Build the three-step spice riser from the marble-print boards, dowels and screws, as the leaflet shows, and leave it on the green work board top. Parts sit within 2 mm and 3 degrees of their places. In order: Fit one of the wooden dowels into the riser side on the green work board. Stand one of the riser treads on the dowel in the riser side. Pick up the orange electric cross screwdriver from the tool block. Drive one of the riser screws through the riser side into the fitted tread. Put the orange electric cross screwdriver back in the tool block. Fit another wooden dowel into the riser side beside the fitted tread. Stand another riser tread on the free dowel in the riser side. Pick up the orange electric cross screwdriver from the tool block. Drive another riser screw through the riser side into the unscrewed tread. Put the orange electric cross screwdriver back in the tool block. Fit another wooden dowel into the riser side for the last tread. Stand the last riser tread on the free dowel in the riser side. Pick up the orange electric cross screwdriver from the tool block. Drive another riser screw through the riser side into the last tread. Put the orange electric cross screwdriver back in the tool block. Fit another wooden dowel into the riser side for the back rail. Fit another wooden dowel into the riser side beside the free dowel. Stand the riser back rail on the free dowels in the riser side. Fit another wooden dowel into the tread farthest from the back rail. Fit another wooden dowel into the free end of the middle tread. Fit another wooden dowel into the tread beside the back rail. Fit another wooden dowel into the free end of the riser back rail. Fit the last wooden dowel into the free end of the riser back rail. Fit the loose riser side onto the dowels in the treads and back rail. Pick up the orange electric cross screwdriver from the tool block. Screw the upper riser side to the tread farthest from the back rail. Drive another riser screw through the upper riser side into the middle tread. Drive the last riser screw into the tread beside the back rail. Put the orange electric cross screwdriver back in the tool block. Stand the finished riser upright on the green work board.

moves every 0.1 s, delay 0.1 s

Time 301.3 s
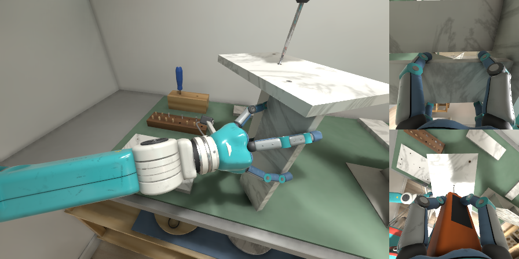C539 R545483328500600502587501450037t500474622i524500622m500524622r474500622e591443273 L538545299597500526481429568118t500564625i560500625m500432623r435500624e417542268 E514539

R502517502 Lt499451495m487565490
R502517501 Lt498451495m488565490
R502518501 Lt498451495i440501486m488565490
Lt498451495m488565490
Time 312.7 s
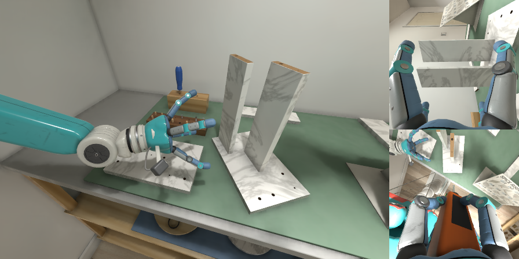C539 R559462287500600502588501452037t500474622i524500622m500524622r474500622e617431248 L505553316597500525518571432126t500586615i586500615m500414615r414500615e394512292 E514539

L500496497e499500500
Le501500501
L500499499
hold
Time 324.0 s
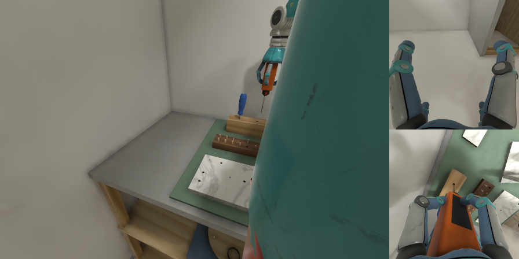C530 R578535406500600500439500421037t500474622i524500622m500524622r474500622e589449341 L419554256503499600571571498126t500586615i586500615m500414615r414500615e409516142 E441530

Ri454501461m499454454r547501451
Ri454501461m499454454r547501451
Ri454502461m499454454r547501451
Ri454502461m499454454r547501451
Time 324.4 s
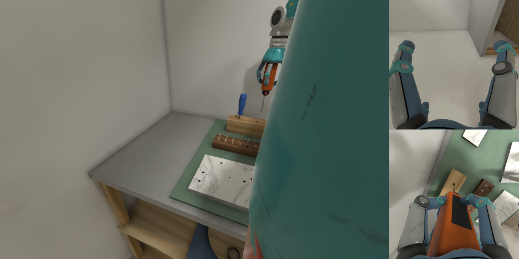C530 R578535406500600500439500421037t500474622i524500622m500524622r474500622e589449341 L419554256503499600571571498126t500586615i586500615m500414615r414500615e409516142 E441530

R500497499i454502461m499454454r547501451
Ri454502461m499454454r547501451
R500498499i454502461m499454454r547501451
R500498499i454502461m499454454r547501451
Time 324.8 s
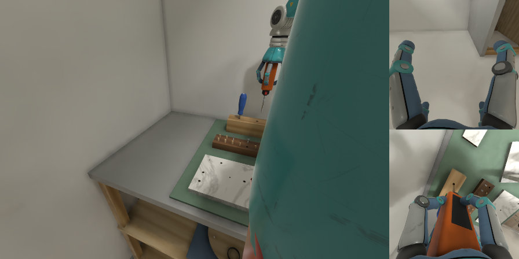C530 R578534406500600500439500421037t500474622i524500622m500524622r474500622e589448341 L419554256503499600571571498126t500586615i586500615m500414615r414500615e409516142 E441530

Ri454502461m499454454r547501451
Ri454502461m499454454r547501451
R500499499i454502461m499454454r547501451
R500502499i454502461m499454454r547501451
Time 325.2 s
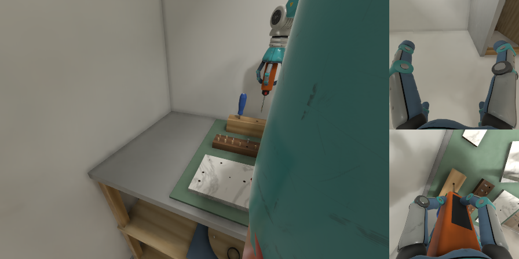C530 R577534406500600500439500421037t500474622i524500622m500524622r474500622e589448341 L419554256503499600571571498126t500586615i586500615m500414615r414500615e409516142 E441530

R500506499500500501500i454502461m499454454r547501451
R500510500500500502500i454502461m499454453r547501450
R500513500500500502500i454502461m499454453r547501450
R500515499500501502500i454502461m499454453r547501450
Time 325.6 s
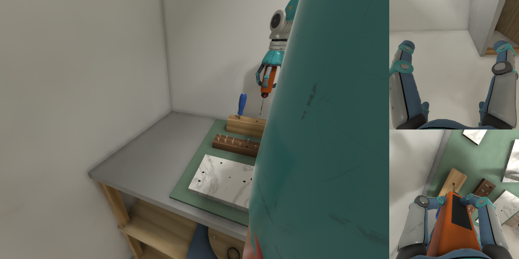C530 R577538406498600500439499421037t500474622i524500622m500524622r474500622e588449342 L419554256503499600571571498126t500586615i586500615m500414615r414500615e409516142 E441530

R500513499i454502461m499454453r547501450
R500508499500500501500i454502461m499454453r547501450
R500503499i454502461m499454453r547501450
Ri454502461m499454453r547501450
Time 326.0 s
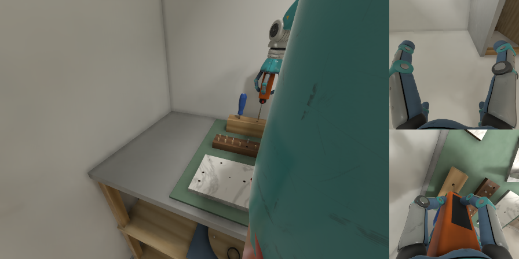C530 R577544406496600500438498421037t500474622i524500622m500524622r474500622e586451344 L419554256503499600571571498126t500586615i586500615m500414615r414500615e409516142 E441530

Ri454502461m499454453r547501450
Ri454502461m499454453r547501450
Ri454502461m499454453r547501450
R500498500i454502461m499454453r547501450
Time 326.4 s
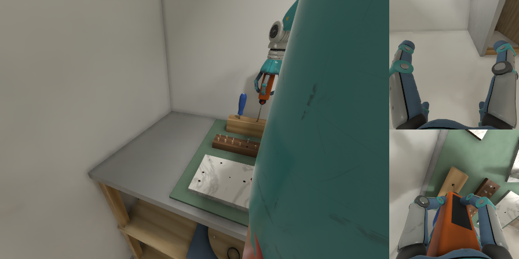C530 R577545406496600500438498421037t500474622i524500622m500524622r474500622e586451345 L419554256503499600571571498126t500586615i586500615m500414615r414500615e409516142 E441530

R500499501i454502461m499454453r547501450
R500501501i454502461m499454453r547501450
R500503500i454502461m499454453r547501450
R500503500i454502461m499454453r547501450
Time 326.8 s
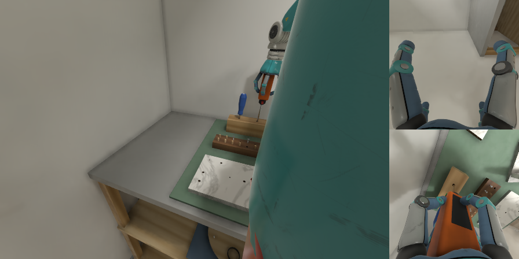C530 R577545406496600500438498421037t500474622i524500622m500524622r474500622e586452345 L419554256503499600571571498126t500586615i586500615m500414615r414500615e409516142 E441530

R500503500i454502461m499454453r547501450
R500503499i454502461m499454453r547501450
R501503499i454502461m499454453r547501450
R501504499i454502461m499454453r547501450
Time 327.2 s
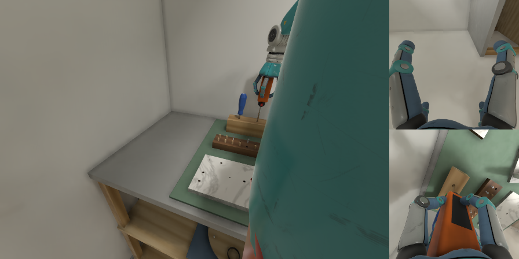C530 R577548406496600500438498421037t500474622i524500622m500524622r474500622e585453346 L419554256503499600571571498126t500586615i586500615m500414615r414500615e409516142 E441530

R500504500i454502461m499454453r547501450
R500503500i454502461m499454453r547501450
R501502500i454502462m499454453r547501450
Ri454502462m499454453r547501450
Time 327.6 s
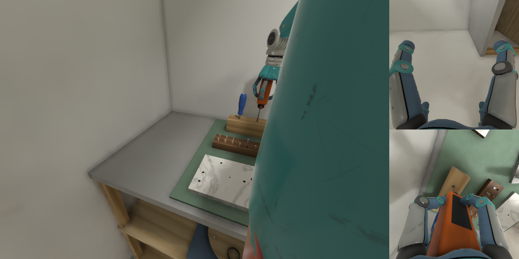C530 R577550406496600500438497421037t500474622i524500622m500524622r474500622e584454347 L419554256503499600571571498126t500586615i586500615m500414615r414500615e409516142 E441530

Ri454502462m499454453r547501450
R500498499i454502462m499454453r547501450
Ri454502462m499454453r547501450
R500499499i454502462m499454453r547501450
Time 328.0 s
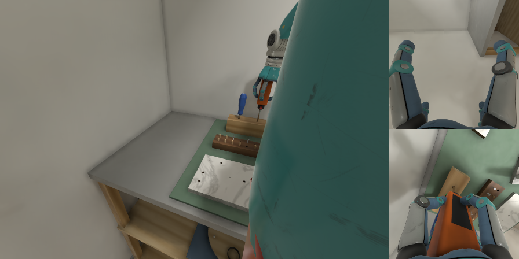C530 R577551406496600500438497421037t500474622i524500622m500524622r474500622e583454347 L419554256503499600571571498126t500586615i586500615m500414615r414500615e409516142 E441530

R500502499i454502462m499454453r547501450
R500508500i454502462m499454453r547501450
R501514500i454502462m499454453r547501450
R501517500501500500500i454502462m499454453r547501450
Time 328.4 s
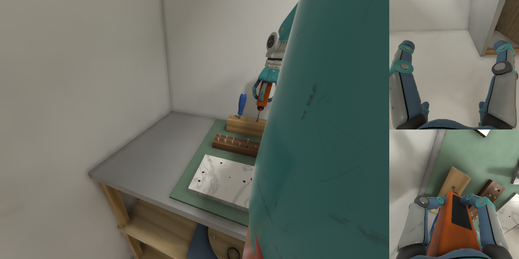C530 R576553406496600500438497421037t500474622i524500622m500524622r474500622e582455348 L419554256503499600571571498126t500586615i586500615m500414615r414500615e409516142 E441530

R500515500i454502462m499454453r547501450
R501509499i454502462m499454453r547501450
R501505499i454502462m499454453r547501450
R501502500i454502462m499454453r547501450
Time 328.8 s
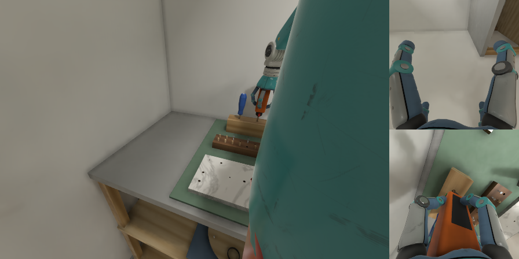C530 R577560406496600500438498421037t500474622i524500622m500524622r474500622e580459350 L419554256503499600571571498126t500586615i586500615m500414615r414500615e409516142 E441530

R500499500i454502462m499454453r547501450
Ri454502462m499454453r547501450
Ri454502462m499454453r547501450
Ri454502462m499454453r547501450
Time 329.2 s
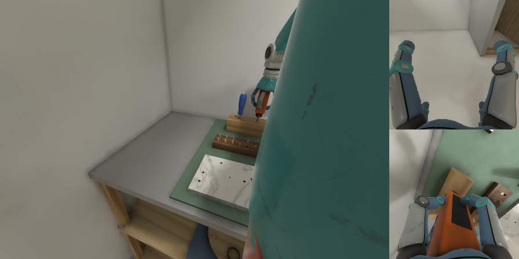C530 R577561406496600500438498421037t500474622i524500622m500524622r474500622e579460351 L419554256503499600571571498126t500586615i586500615m500414615r414500615e409516142 E441530

R500499500i454502462m499454453r547501450
R500501500i454502462m499454453r547501450
R500498499i454502462m499454453r547501450 B500500500
Ri454502462m499454453r547501450
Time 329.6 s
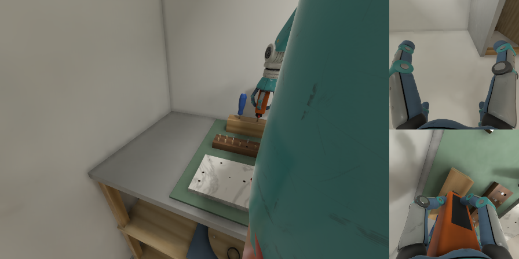C530 R577561406496600500438498421037t500474622i524500622m500524622r474500622e579460351 L419554256503499600571571498126t500586615i586500615m500414615r414500615e409516142 E441530

Ri454502462m499454453r547501450
Ri454502462m499454453r547501450
R501498500i454502462m499454453r547501450
Ri454502462m499454453r547501450
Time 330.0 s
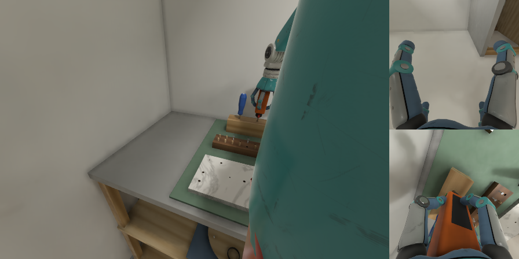C530 R576561406496600501438498421037t500474622i524500622m500524622r474500622e580459351 L419554256503499600571571498126t500586615i586500615m500414615r414500615e409516142 E441530

R500499500t500532481i459502470m499457462r545501459
Rt500515494i479501491m499477488r525501488
Rt500499500i500500501m500500501r500500501
Rt500498500i501500500m500501500r499500500
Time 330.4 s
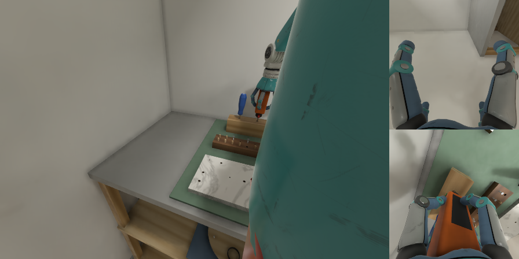C530 R577561406496600501438498421037t500474622i524500622m500524622r474500623e579460351 L419554256503499600571571498126t500586615i586500615m500414615r414500615e409516142 E441530

Rt500497500i502500500m500502500r498500500
Rt500497500i503500499m500503499r497500499
Rt500489500i513500500m500513499r489500499
Rt500491501i513500501m500513500r489500500
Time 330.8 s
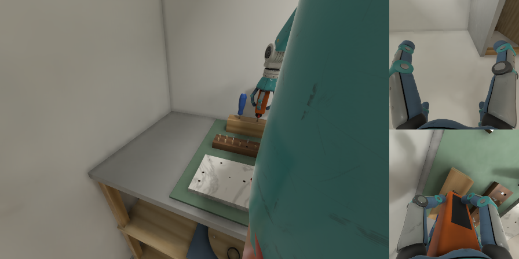C530 R576561406496600501438498421044t500470622i527500622m500528623r470500623e579460351 L419554256503499600571571498126t500586615i586500615m500414615r414500615e409516142 E441530

Ri510500501m500510500r492500500
hold
Rt500499500
hold
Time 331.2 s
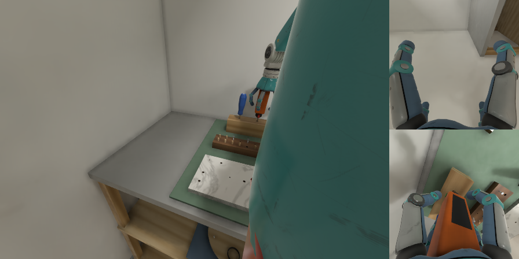C530 R576561406496600501438498421065t500461623i539500623m500539623r461500623e579460351 L419554256503499600571571498126t500586615i586500615m500414615r414500615e409516142 E441530

hold
hold
R501499500
R501494500
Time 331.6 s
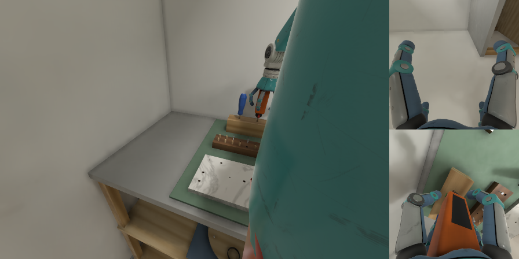C530 R576561406496600501438498421066t500461623i539500623m500540623r460500623e579460351 L419554256503499600571571498126t500586615i586500615m500414615r414500615e409516142 E441530

R501488499
R500476499
R500463499
R501456499
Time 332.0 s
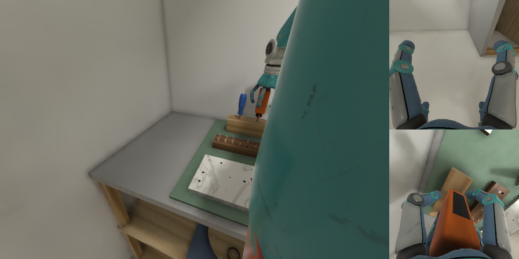C530 R576556406496600501438498421066t500461623i539500623m500540623r460500623e582456349 L419554256503499600571571498126t500586615i586500615m500414615r414500615e409516142 E441530

R501456498500499501500t500502500i497500500m500498500r502500500
R499463492500492501500t500511500i489500500m500490500r511500500
R498470484500485501500t500512500i488500500m500488500r512500500
R495480471501476501500t500512500i488500500m500489500r512500500
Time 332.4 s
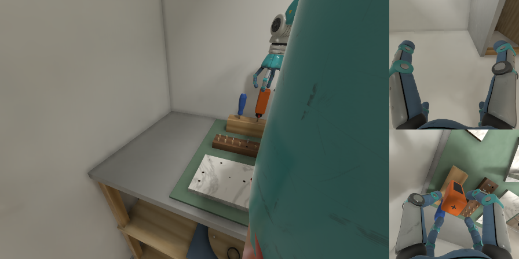C530 R576538405495600501442498418061t500463623i537500623m500538623r463500623e589449342 L419554256503499600571571498126t500586615i586500615m500414615r414500615e409516142 E441530

R494490459503467501500t500512500i488500500m500489500r512500500e525485470
R493497450504462501500t500512500i488500500m500489500r512500500e526487466
R491500446504460502500t500505500i494500500m500489500r508500500
R491504449503463501500t500504500i494500500m500495500r506500500
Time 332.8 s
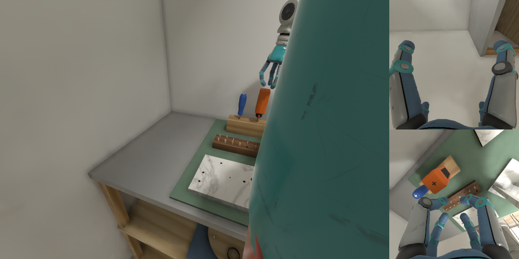C530 R574533389493600502484501401032t500479623i522500624m500524623r477500623e599442329 L419555256503499600571571498126t500586615i586500615m500414615r414500615e409516142 E441530

R492511453503466501500t500502500m500496500
R494525464502474501500t500506498i491500496m500494497r508500497
R496539477502482501500t500501500i499500500m500499500r501500500e498508509
R498548487501487500500m500499500e491514523
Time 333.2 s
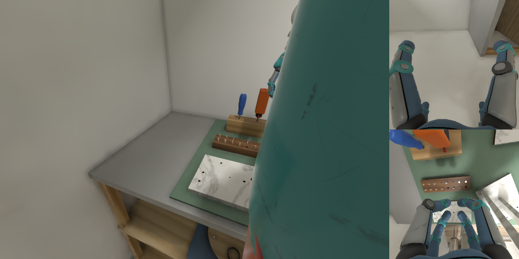C530 R570539369490599503533506406020t500484623i516500623m500517623r483500623e604439320 L419554256503499600571571498126t500586615i586500615m500414615r414500615e409516142 E441530

R499551493501491500500r498500501
R499550495501494500500m500500501
R499548495501494500500e470518540
R500538496501495500500e473517533
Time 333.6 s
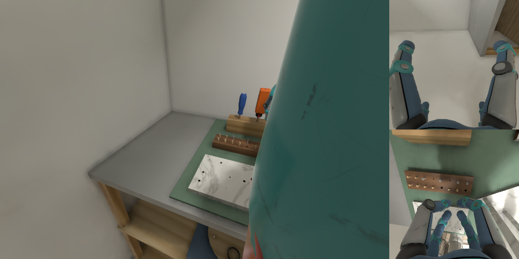C530 R569560365489599503547508412020t500483623i516500623m500517623r484500623e598445332 L419554256503499600571571498126t500586615i586500615m500414615r414500615e409516142 E441530

R500525498501497500500e482514521
R500511499
R501503499500499500500
R501499500
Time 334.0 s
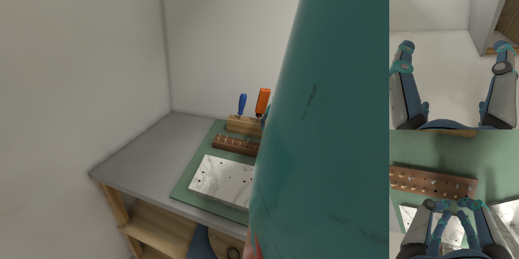C530 R569573363488599503551508415020t500483623i517500624m500517623r484500623e589451342 L419554256503499600571571498126t500586615i586500615m500414615r414500615e409516142 E441530

R501499500500500500500
hold
hold
R500502500
R499505500
